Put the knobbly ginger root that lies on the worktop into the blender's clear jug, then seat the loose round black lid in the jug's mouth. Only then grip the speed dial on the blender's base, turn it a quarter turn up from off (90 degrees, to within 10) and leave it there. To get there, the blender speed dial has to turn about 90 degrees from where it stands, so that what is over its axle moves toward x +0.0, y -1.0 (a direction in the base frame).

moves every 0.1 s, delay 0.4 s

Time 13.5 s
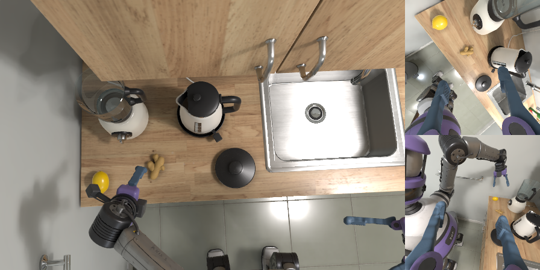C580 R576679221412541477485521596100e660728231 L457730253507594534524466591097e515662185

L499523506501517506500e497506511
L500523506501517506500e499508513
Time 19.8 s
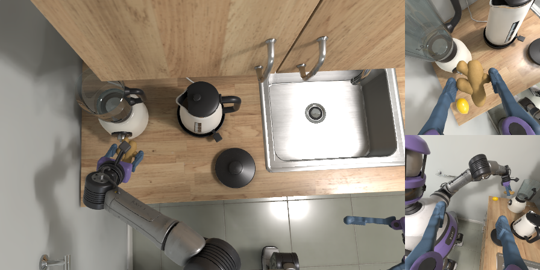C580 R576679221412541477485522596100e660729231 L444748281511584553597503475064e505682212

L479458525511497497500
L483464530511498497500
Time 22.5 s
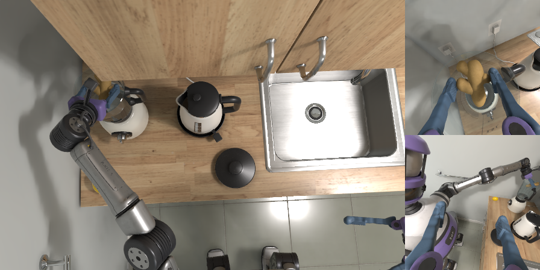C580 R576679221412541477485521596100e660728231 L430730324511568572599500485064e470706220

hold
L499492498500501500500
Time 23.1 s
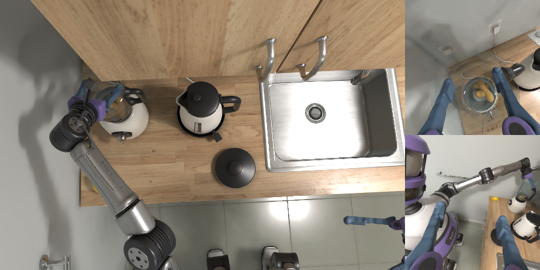C580 R576679221412541477485521596100e660729231 L430730324511568572599500485077e470706220

L514473468501514499500
L523482464502517498500
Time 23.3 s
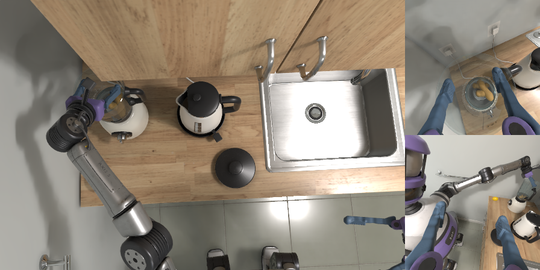C580 R576679221412541477485522596100e660729231 L430726323512568572599500483077e467706218

L529494463502518499500e526462485
L535506464501519499500
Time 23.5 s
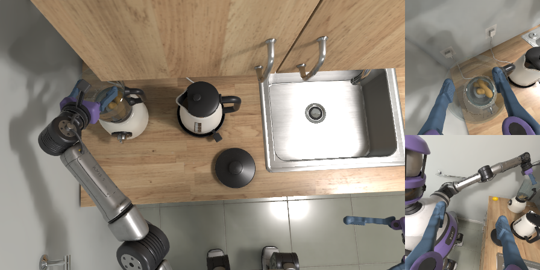C580 R576679221412541477485522596100e660729231 L430720320516567572598500479077e466703217

L539513466501519498500
L542520470501518498500e527486495
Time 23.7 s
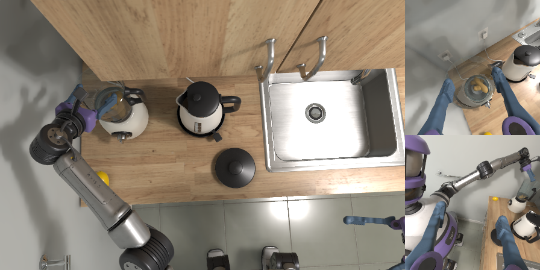C580 R576679221412541477485522596100e660729231 L433714313523566571595500469077e471695214

L543524473501518499500e529493501
L543527477501517499500
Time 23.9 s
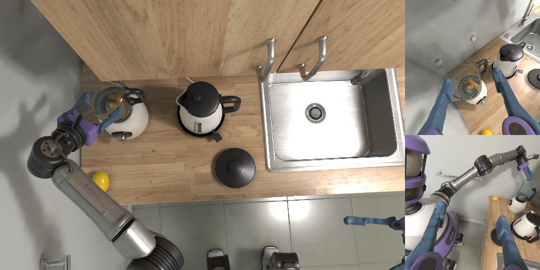C580 R576679221412541477485522596100e660729231 L439712305533565569590500456077e477686211

L544529480500517498497
L544532482500516498500
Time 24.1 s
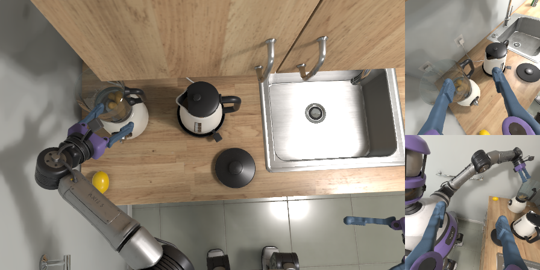C580 R576679221412541477485522596100e659729231 L447715297544563564583499444077e482680208

L543533484500515499500
L543533486500514499500
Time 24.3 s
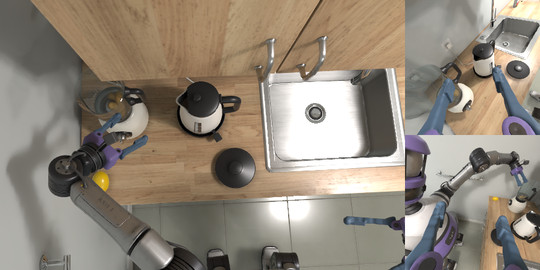C580 R576679221412541477485522596100e659728231 L456720291552562559575500434077e489678208

L542534488501513499500
L540535490501513498500
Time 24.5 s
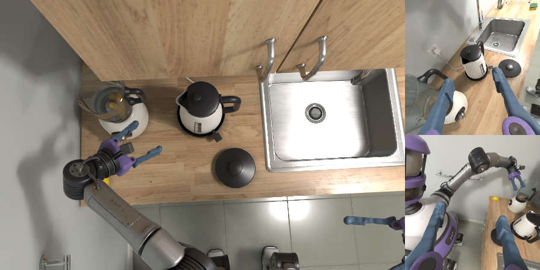C580 R576679221412541477485522596100e660728231 L466726286560561552566499425077e494678208

L540536492500512498500
L540537493500512499500
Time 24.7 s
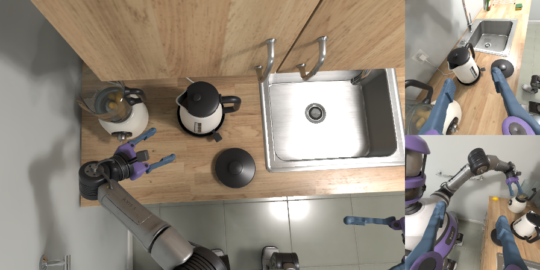C580 R576679221412541477485522596100e660728231 L476733282566560545557499418074e499678209

L539537493501512499500
L538537494501511498500
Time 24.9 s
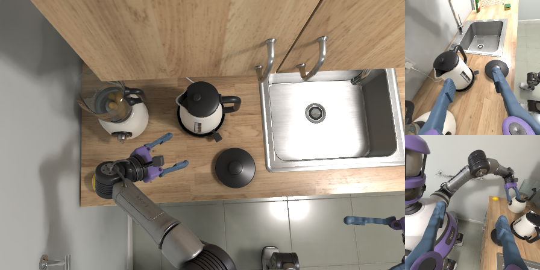C580 R576679221412541477485522596100e660728231 L485741280571559539549500413074e503679210

L537538495500510498500
L536540496500511499500
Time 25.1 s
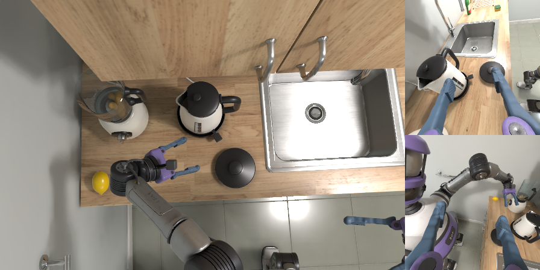C580 R576679221412541477485522596100e660728231 L494749278575557532540499408074e506682212

L534541496501511499500e518530514
L531539496501510498500e519533513
